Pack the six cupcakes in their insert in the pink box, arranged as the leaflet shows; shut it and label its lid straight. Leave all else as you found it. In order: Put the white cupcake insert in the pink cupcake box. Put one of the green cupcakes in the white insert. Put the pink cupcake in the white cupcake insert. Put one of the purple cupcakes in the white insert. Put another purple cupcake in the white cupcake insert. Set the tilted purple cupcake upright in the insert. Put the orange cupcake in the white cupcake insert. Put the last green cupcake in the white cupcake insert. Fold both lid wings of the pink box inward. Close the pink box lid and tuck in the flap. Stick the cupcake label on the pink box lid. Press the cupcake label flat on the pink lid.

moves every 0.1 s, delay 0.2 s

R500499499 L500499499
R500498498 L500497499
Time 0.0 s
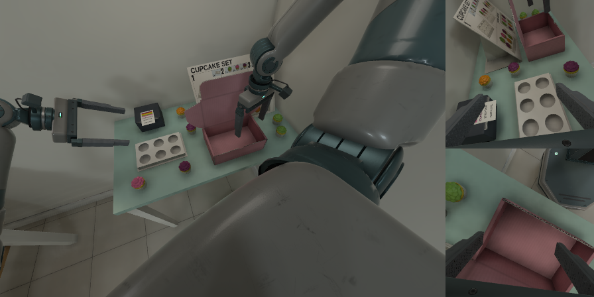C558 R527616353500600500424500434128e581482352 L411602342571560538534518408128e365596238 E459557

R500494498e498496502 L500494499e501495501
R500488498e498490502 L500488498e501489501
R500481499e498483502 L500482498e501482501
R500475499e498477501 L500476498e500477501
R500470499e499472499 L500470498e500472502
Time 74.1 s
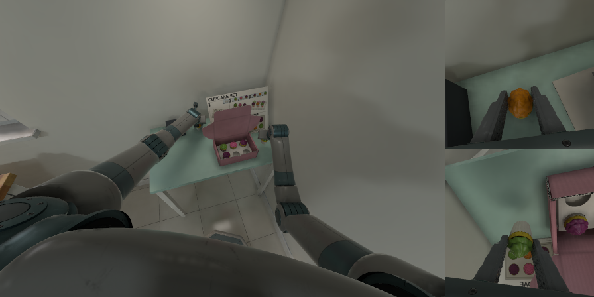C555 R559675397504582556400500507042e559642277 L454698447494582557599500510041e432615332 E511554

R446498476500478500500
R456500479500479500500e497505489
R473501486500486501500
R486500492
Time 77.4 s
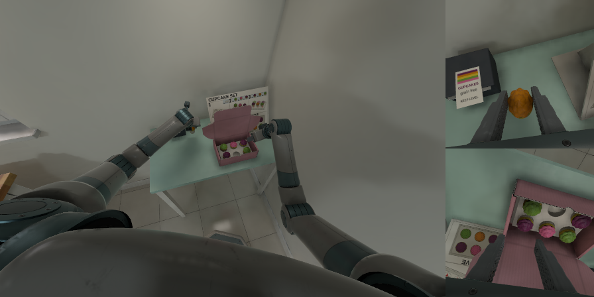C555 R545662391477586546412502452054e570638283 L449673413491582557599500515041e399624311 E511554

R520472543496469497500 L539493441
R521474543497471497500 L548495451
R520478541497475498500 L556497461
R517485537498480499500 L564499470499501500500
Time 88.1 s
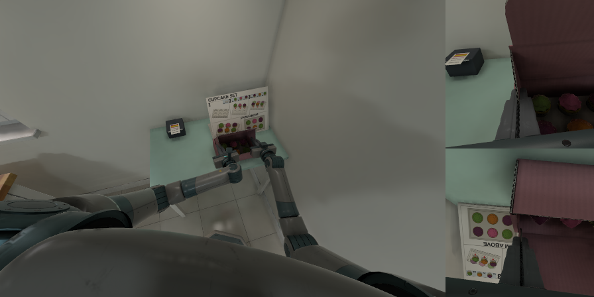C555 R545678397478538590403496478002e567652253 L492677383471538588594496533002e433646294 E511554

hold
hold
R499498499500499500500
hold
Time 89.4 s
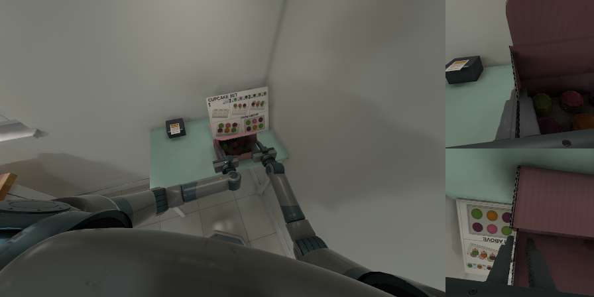C555 R545679396475530592403498475022e574652250 L493679382472529591595498530002e432646292 E511554

R511483453499499497500
R508475452497497492500
R501463455495493486500
R494453463493488480507e520497490
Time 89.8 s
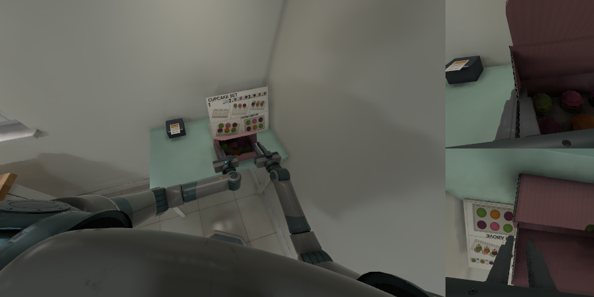C555 R548676385475531592403500474022e576654240 L493679382472529591595498530002e432646292 E511554

R488447472491484477500e531492514
R484446480490481476508
R482448487490478475500
R481451492491475476507
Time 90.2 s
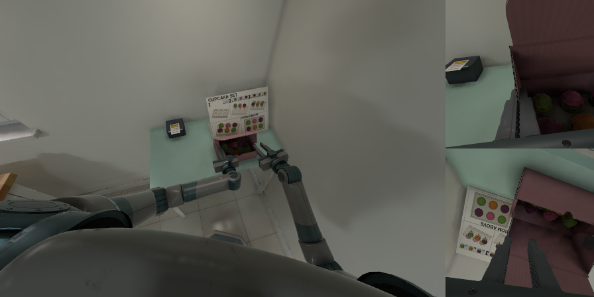C555 R545659373471546584411520458037e585652237 L493679383472529591596498530002e432646293 E511554

R481454497491473477500
R481458502491472478507
R481462508492471479500
R479467514492470480506e517452581
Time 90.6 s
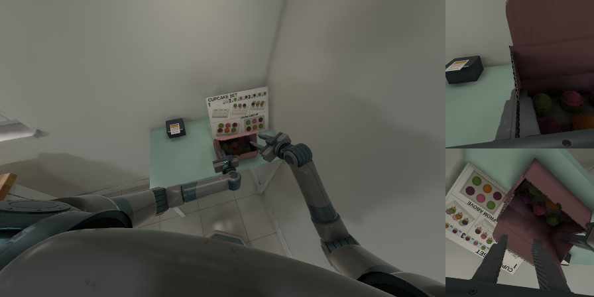C555 R540645371464560571431534437051e596645253 L492679383472529591595498530002e432646292 E511554

R479473521493469482500
R477480525493469483506
R476487528494469484500
R474495529495468485500
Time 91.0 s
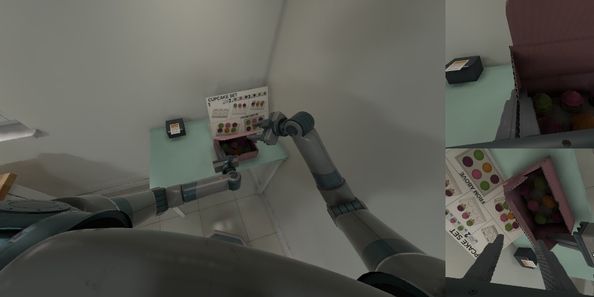C555 R532635377458576550469540414063e603626284 L492679382472529591595498530002e432646292 E511554

R472503529496468486500
R474510526497470488500
R478516519497474490500
R484515511498481493500
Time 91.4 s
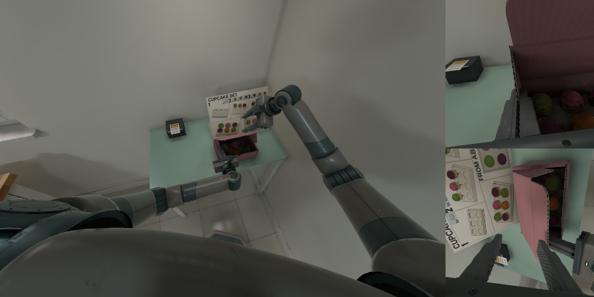C555 R523635387457585530509537407063e597612303 L492679382472529591595498530002e432646292 E511554

R491510505
hold
hold
hold
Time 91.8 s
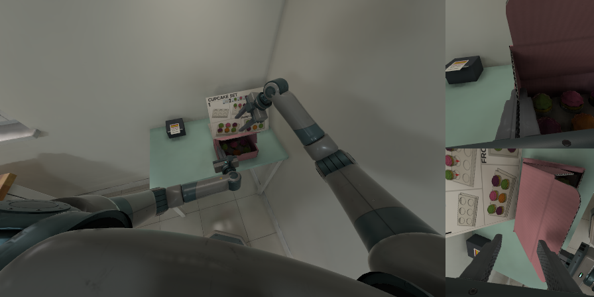C555 R519639390458588521526534410063e592607308 L493679382472529591595498530002e432646292 E511554

hold
hold
hold
R500499500
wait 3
R504509488
R508519477
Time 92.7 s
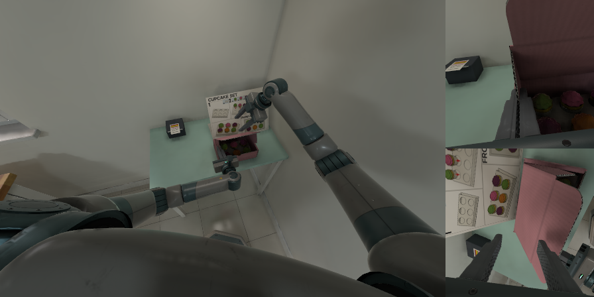C555 R519639390458588521526534410063e592607309 L492679382472529591596498530002e432646292 E511554

R509528473498499499500
R507531477496499499500
R505534485495499498500
R503538491494500498495
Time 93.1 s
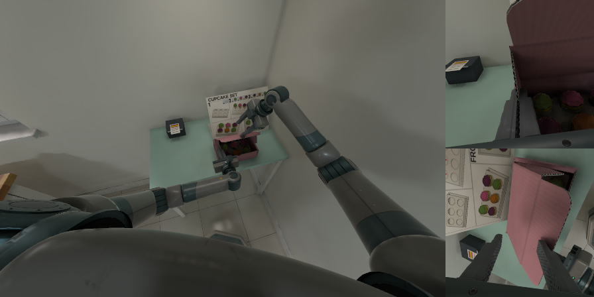C555 R522646384458589520526533409063e596612304 L492679382472528592596498529002e432647292 E511554

R501539499493500497500
R499539505493500497489
R497535510493500497500
R496530512494500498500
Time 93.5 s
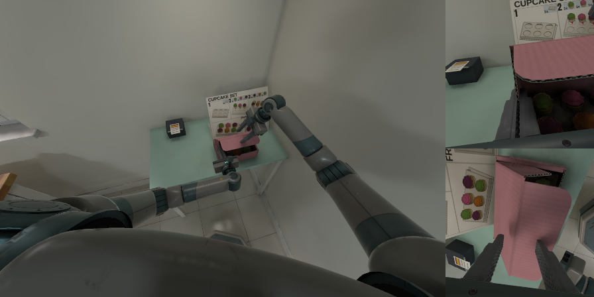C555 R522658383460591513527525407050e593614303 L492680382472528592595499530002e432647292 E511554

R496521509
R498513505498500499500
hold
R499507500 L501498499500500499516
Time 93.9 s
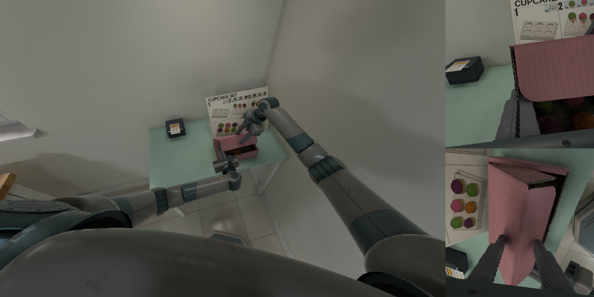C555 R521664386461592509528520406051e588613306 L492680382472529591595499530002e433647292 E511554

hold
hold
hold
L502497498
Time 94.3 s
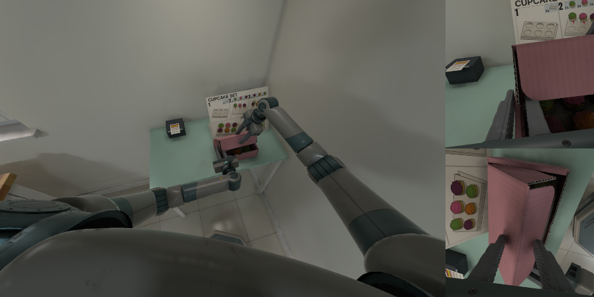C555 R522664387462592508528520406051e587612307 L492680382472529591595498530018e432647292 E511554

L504494489
L508490477
L512485463
L515482455
L511483455
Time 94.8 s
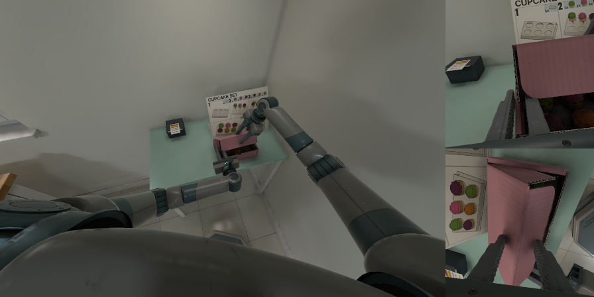C555 R522664387462592508528519406051e587612307 L493679378472529591595498530018e433648289 E511554

R499506500500500500496 L507483458
R498507500 L495485465
L484487473
L482493483
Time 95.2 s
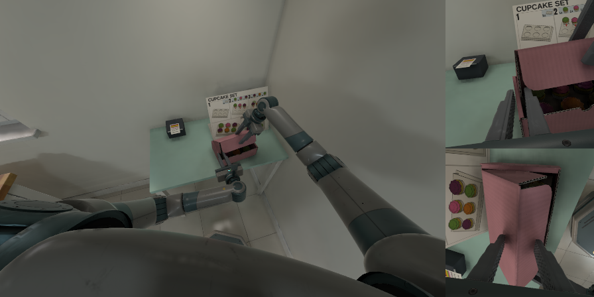C555 R522664386463592507529518406052e587612308 L496675366471530591595499530018e433650285 E511554

L488496491
hold
hold
hold
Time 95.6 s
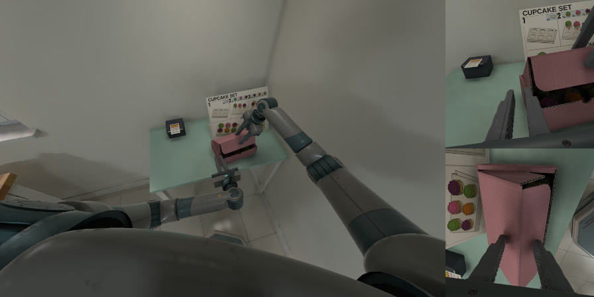C555 R522666387462592507528519406049e587612307 L492671359472529591595498530018e428650281 E511554

R500499499500500500500
hold
hold
hold
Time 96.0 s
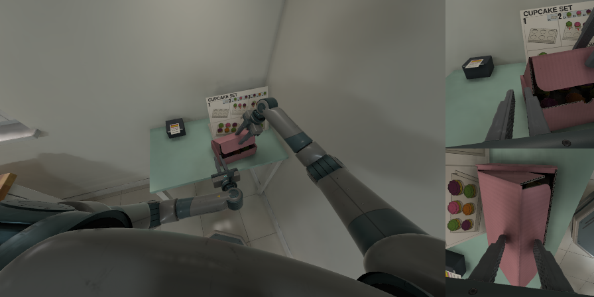C555 R521666386462592507528519406050e587612307 L492671359472529591595498530018e428650280 E511554

hold
L493498512496501496500
L485497525491503491500
L476496540484505486500
L474496548480507481495
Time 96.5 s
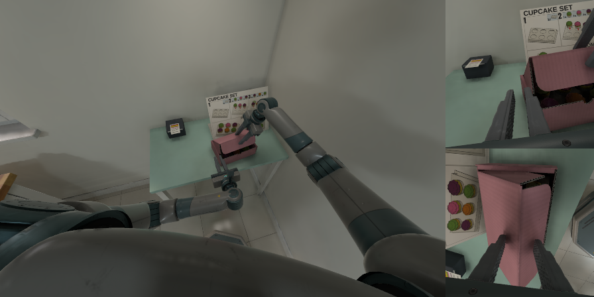C555 R521665386462592507528519406050e587612307 L491671361473532591595496530018e425649282 E511554

L477495551477508478500
L482494551476509477492
L490494549475509476500
L497495548475509476500
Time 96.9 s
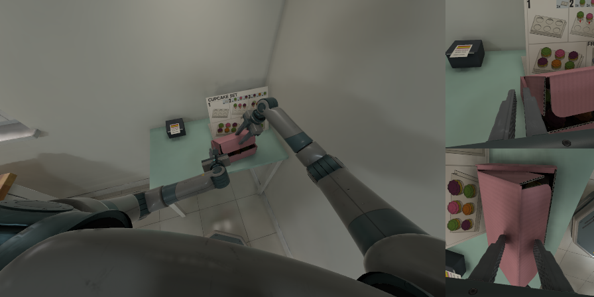C555 R522665386462592507528519406050e587612307 L484671375485552584595485526013e414644289 E511554

L506497548475510476500
L514500547475510476490
L521503547475510476500
L526507546475510476500
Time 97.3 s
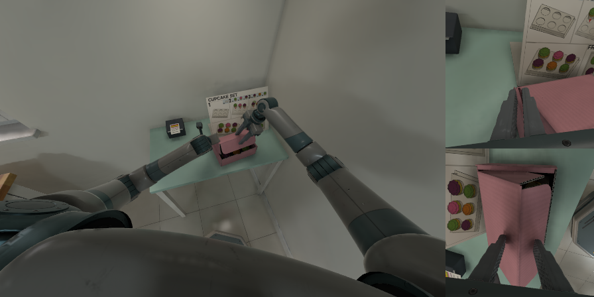C555 R522665386462592507528519406050e587612307 L482670393513576563591465523000e404632305 E511554

L529510544477509477500
L531514541479508479500
L534520534482507482500
L536528525487505487500
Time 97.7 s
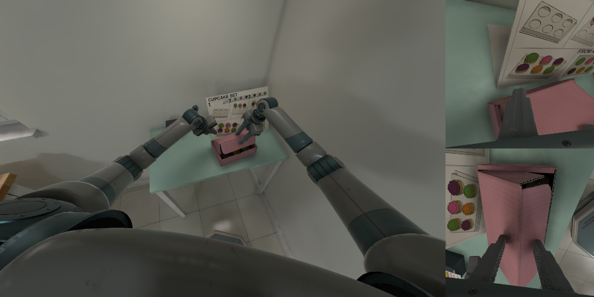C555 R522665386463592507528519406050e587612306 L490673409540583538582449526000e410623319 E511554

L537534515491504492500
L536537507
L531534501
L525527497
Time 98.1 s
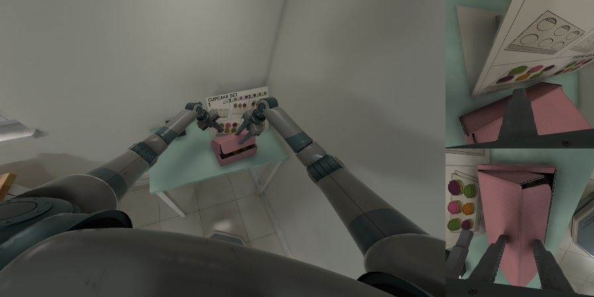C555 R522665386463592507528519406050e587612306 L501682418555581522575441529000e427619328 E511554

L518518494
L511510491
L506504491
hold
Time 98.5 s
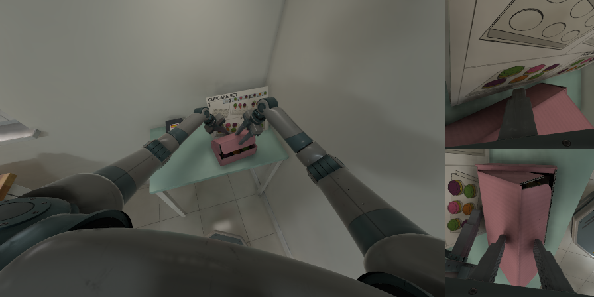C555 R521665386462592507528519406050e587612306 L509690418555581521575441529000e434620328 E511554

hold
hold
hold
R502499497508493503490
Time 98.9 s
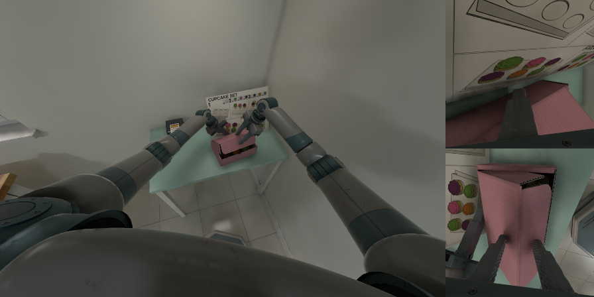C555 R522665386462592507528519406050e587612306 L510691416555581521575441529000e434621327 E511554

R504499495514488505490
R504501496513488505500
R503503499
R500505502
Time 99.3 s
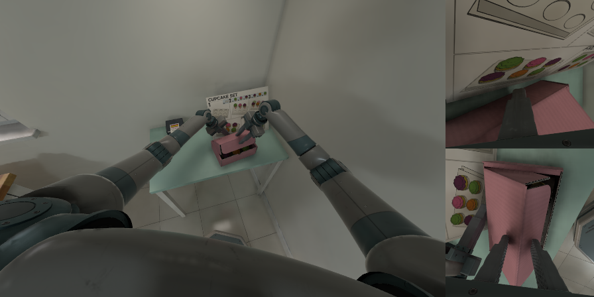C555 R522665385458590513536530412040e592615302 L510691416555581521575441529000e434621327 E511554

R499507504
R498507504501500500500
R498505504501500500503
hold
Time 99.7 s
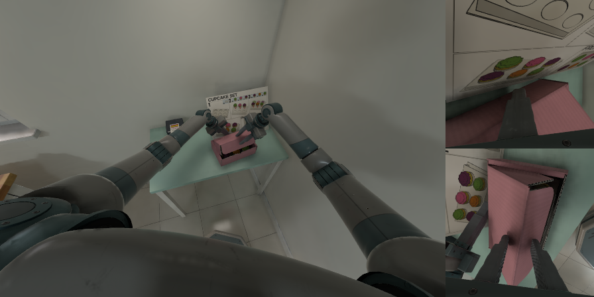C555 R522667386456589514538532413040e592616302 L510691416555581521575441529000e434621327 E511554

L501499498
hold
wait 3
R500503499504500501500
R500507497507500503500
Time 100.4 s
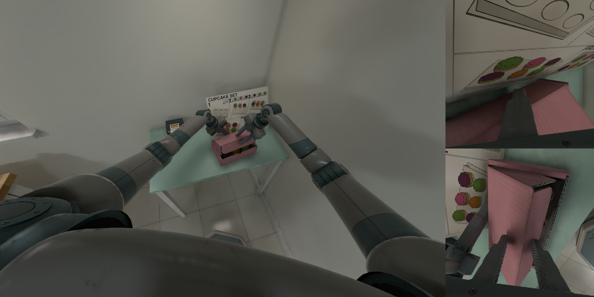C555 R522667386456589514538532413043e591616302 L510691416555581521576441529000e434621327 E511554

R501511495510500505500
R502513494512500506503
R502514494514500506500
R502514495514500506500
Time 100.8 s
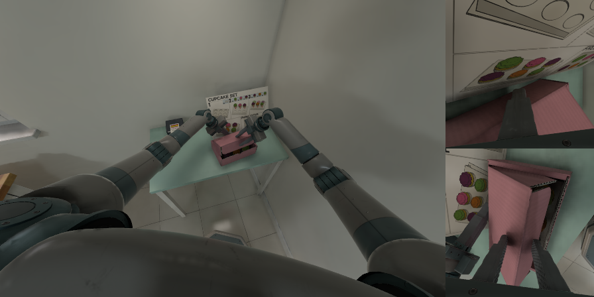C555 R522670386454586520537539416045e594619298 L510691416555581521575441529000e434621327 E511554

R502514495513500506497
R501512496512500506500
R501510496509500504500
R501507496505500502518
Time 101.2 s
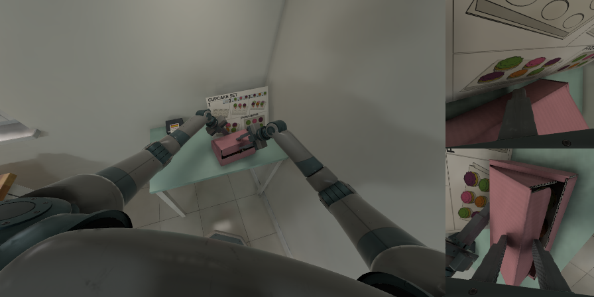C555 R523675384448578534534555424044e599627286 L510691416555581521575441529000e434621327 E511554

R502505493498500499500
R504505489490499496521 L498498499
R505504488487499494500 L489491501
R505505488488499494500 L477482502
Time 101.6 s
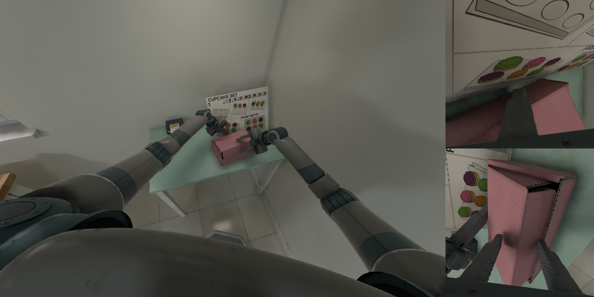C555 R524677382447578534534555424074e599628284 L510691416555581521576441529000e434621327 E511554

R504508490 L463472498501498499500
R503514490 L453466492502496499500
R502517492500500500500 L445470487505487497500e441515469
R502519493502500501500 L441476485508479496510e440522454
